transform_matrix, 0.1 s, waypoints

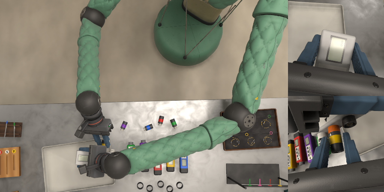R 968 39 936, 52 55 -65, 48 -82 -32, 26. L 1056 1 959, 39 -63 -67, -86 -51 -3, 55. Camera 818 131 1918, -10 -7 -99, -56 83 0
right matrix: 0.712 0.477 0.515 0.968 0.148 -0.819 0.555 0.039 0.687 -0.319 -0.653 0.936; gripper: 0.026
left matrix: 0.321 -0.863 0.391 1.056 -0.588 -0.505 -0.632 0.001 0.742 -0.027 -0.670 0.959; gripper: 0.055

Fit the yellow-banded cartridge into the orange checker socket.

right matrix: 0.710 0.475 0.521 0.968 0.145 -0.822 0.551 0.037 0.689 -0.316 -0.652 0.937; gripper: 0.035
left matrix: 0.319 -0.863 0.391 1.056 -0.590 -0.504 -0.631 0.001 0.742 -0.029 -0.670 0.959; gripper: 0.036
